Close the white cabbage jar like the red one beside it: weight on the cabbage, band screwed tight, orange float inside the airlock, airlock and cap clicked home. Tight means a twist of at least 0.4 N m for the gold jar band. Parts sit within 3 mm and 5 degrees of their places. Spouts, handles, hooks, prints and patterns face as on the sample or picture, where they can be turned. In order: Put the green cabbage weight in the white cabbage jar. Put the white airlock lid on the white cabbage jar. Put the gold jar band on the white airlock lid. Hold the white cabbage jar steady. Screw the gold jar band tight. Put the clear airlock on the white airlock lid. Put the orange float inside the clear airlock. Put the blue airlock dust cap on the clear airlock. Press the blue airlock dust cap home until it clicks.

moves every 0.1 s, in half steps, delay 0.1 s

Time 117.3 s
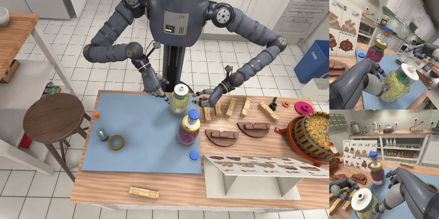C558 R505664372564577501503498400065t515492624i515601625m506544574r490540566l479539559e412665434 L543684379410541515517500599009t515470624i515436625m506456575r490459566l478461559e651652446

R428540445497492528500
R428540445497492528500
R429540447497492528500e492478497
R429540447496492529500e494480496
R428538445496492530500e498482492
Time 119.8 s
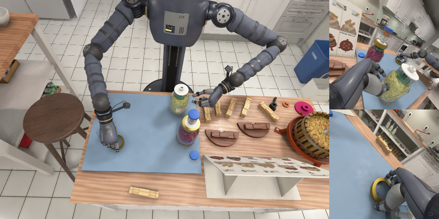C558 R448710331501600500525500403050t515501624i515589625m506544574r490540566l479539560e415661430 L543684379410541515517500599009t515470624i515436625m506456575r490459566l478461559e651652446

Rt500512501i500487501m500500499r500500499l500500499
Rt500524500i501476499m500500497r500500497l500500497
Rt501532498i502469496
Rm500500497r500500497l501501497
Rm500500497r500500497l501501498
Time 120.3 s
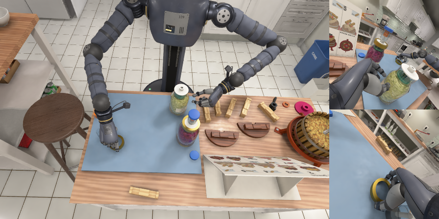C558 R448710331501600500525499403047t515503624i515586625m506544571r490540563l479540557e415661430 L543684379410541515517500599009t515470624i515436625m506456575r490459566l478461559e651652446

Rt502531497m500500497l501501498
Rm500500497r500500497l500500498
hold
Rm500500497r500500497l500500498 Lt500508502i499490501m500499504r500500501
Lt499529502i499467498m499489522r499499515l501500505
Rm500500497r500501498l500501498 Lt499548494i500449489m497455539r496476542l499493530
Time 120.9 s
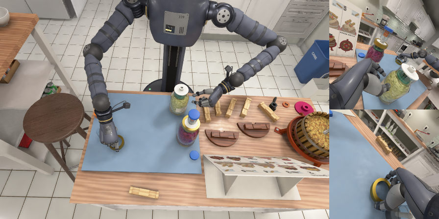C558 R448710331501600500525499403047t515503624i515586625m506544566r490540559l479540553e415661430 L543684379410541515517500599016t515474625i515430626m506456577r490460567l478461560e651652446

Lt500551486i504448482m498423530r495436546l494459545
Lt499539482i505468486m499425510r496412522l489422525
Rm500501499r499501499l500501499 Lt500521486i504483490r499432498l489424498
Lt501510491i503494495r503467488l496452479
Lr502491494l501483485
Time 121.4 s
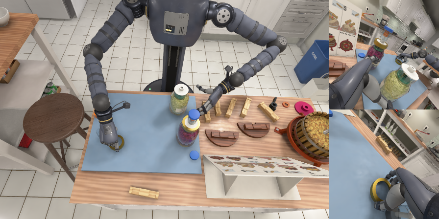C558 R448710331501600500525499403047t515503624i515586625m506544563r490541557l478542551e415661430 L543684379410541515517500599096t514534609i519372609m504372609r486374608l468385594e651652446

R500496500t501535496i503466494r500501499 L496502502t501498502i501505504m500503503r501504504l504505505
R501480502t502539495i504462493 L478512504t500488510i501511510m500511510r500511509l504510510
R504458503i504462492r500501499 L457524507m500511509r500511509l502511510
R516438510501490502500t502540494e488470497 L441534510t500489508i500512509m500512509r500512509l501506505
R529424520501478502500e485464496 L435538512t500494503i500512507m500512507r500510507l500505504
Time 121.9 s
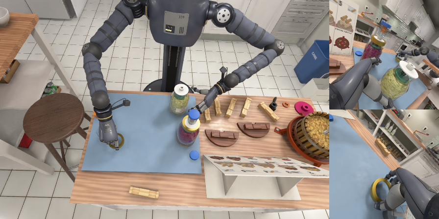C558 R449704331501600499525499403047t515503625i515586626m506545563r490543556l478542551e414660429 L536687380410541516517500598096t515526616i521381616m504380617r487381614l472388597e649656444

R543416531500468500500 L443532511t500496502i500506504m500505503r500505503l500504503
R555418538500460500500 L457524507t500496502i500505503m500505503r500504502
R561420540500452500500 L478512504t500495503
R563424541502448499500 L494504501t500498500i500504501
R564424543502446499500 Lt500489503i500509503m500506502
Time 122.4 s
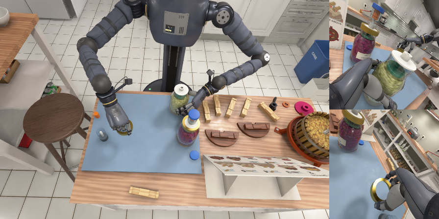C558 R462682341500600499558500419047t514503625i515586625m506545563r490543556l478542551e411652428 L525694382410541515517500599096t515518620i521391622m504390623r487389620l472393600e639674443

R565426545502444499500 Lt500498501i500501500m500501500
R564430543500444500500 Lt500488503i500505501m500503500
R565434545500444500500 Lt500503499i500495498m500498499
R570442547502444499500 Lt500504499i500496499m500498500
R573450548502442499500
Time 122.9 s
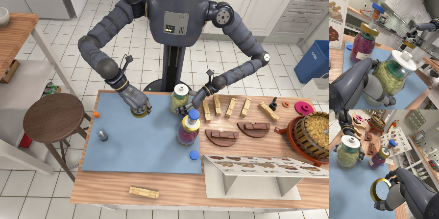C558 R480663353500600499591500459047t514503625i515586625m506545563r490543556l478542551e416645422 L525694382410541515517500599096t515510622i521394623m504392624r487390620l472393600e639674443

R579460551502442499500e543476469
R583468554502444499500
R584480558500446500500
R587490559500448500500t504539494
R590496560500450500500
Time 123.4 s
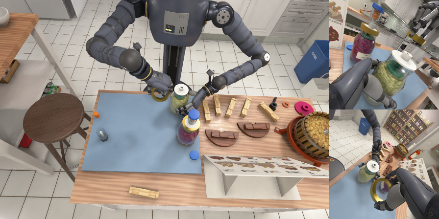C558 R502655368500600499599500511047t514503625i515586625m506545563r490543556l478542551e428640414 L525694382410541515517500599096t515515621i521391623m504390624r487390620l472393600e639674443

R587502559500454500500
R581512555502460499500
R568520548502468499500
R546528532500480500500
R523532516500490500500
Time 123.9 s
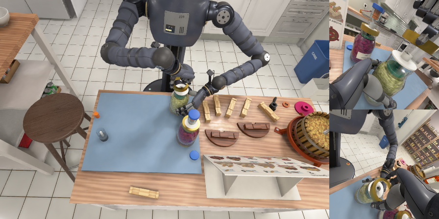C558 R524657382500600499588500547047t516503625i515586625m506545563r490543556l478542551e445642408 L525694382410541515517500599096t515515621i521391623m504390624r487390620l472393600e639674443

R507522506
R501508502500498500500
hold
hold
R499512498 Lt500496502i500504502m500504502r500504502l500504503
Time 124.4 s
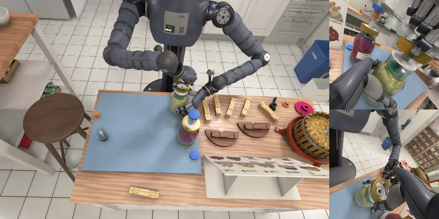C558 R525661383500600499587500550047t516503625i515586625m506545563r490543556l478542551e447644408 L525694382410541515517500599096t515515621i521391623m504390624r487390620l472393600e639674443

R497524499 Lt500495502i500505502m500505501r500505502
R497524499 Lt500495502i500505502m500505501l500504503
R500518500 Lt500496501i500504501m500505500r500504500l500503502
R500514500e495504503 Lt500502499i500504501m500506500r500505500
R500514500e494500501 Li500503501m500506500r500505500
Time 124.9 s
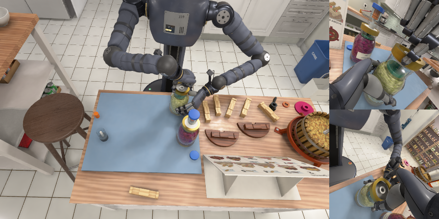C558 R525666383500600500587500550047t516503625i515586625m506545563r490543556l478542551e446647409 L525694382410541515517500599096t515511623i521397625m504397625r487396622l472397603e639674443

R498512501e496504502 Lm500506500r500505500l500503502
R500508500 Lm500506500r500505500l500504502
R500504500 Lt500501500m500506500r500505500
Rt500540494 L501500502t500495501i500504501m500502500r500505500l501505502
Lt500480504i500512502m500505500r500503500
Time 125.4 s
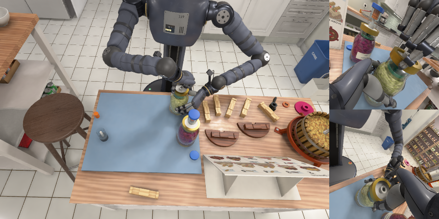C558 R525668383500600500587500550047t517503625i515586625m506545563r490543556l478542551e445648409 L525694382410541515517500599096t515514622i521398625m504404625r488404621l472402606e639674443

Lt501465504i499519503m500509500r500505501
Lt501463502i499519502m500511500r500507501
Lt501462502i500520501m500517499l500501501
Lt501460503i500523500l500505502
L503502496i500521500
Lt500460502
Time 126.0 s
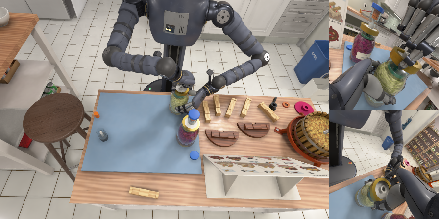C558 R525668384500600500587500550047t516503625i516586625m506545563r490543556l478542551e445648409 L525694383410541515517500599088t515508624i521405626m504405625r487405622l472407608e639674443

hold
hold
R503504496500530500500t501538495i503463493
R503504496500562500500t501536495i503465493
R501504497500586500500t501535496i503466494
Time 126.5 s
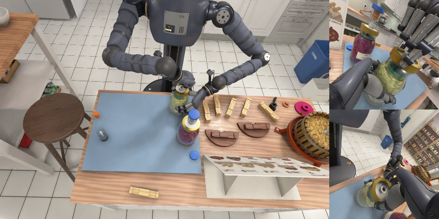C558 R525668383500600499591500542047t515503625i516586626m506545563r490543556l478542551e444648410 L525694382410541515517501599088t516507624i521404626m504405625r487405622l472410609e639674443

R499504498500600500500t501534496i502467494
R500504500500606500500t501533497i501468495
R502504499500606500500t503532497i501469495
R501504497500606500500 Lt498461502
R501504497500604500500t504532497i502470495
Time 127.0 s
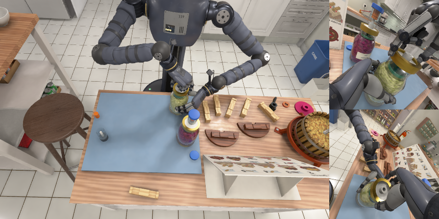C558 R525668383500600500590500456047t513503624i516586626m506545563r490543556l478542551e432649414 L525694383410541515517501598088t516508624i521404626m504405625r487405622l472410609e639674443

R501504497500606500500 L503500496
R502502499500608500500e560474472
R504502500500610500500e566436467
R504502500501610502500e573398468
R503502501501610502500t506530498e584386476 Le500500500
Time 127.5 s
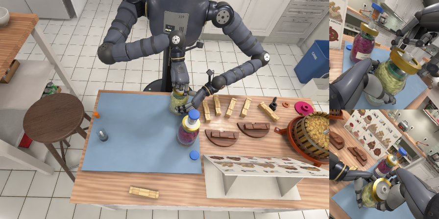C558 R525669383501600500512500401047t512504624i516587625m506545563r490543556l478542551e443641409 L525694382410541516517501599088t515508624i521404626m504405625r487405622l472410609e639674443

R502502504501610502500e592394488
R502502504501610502500e592406499
R504502503501608502500e589422507
R504500503501596502500e578448510
R504500503502580499500e558466511
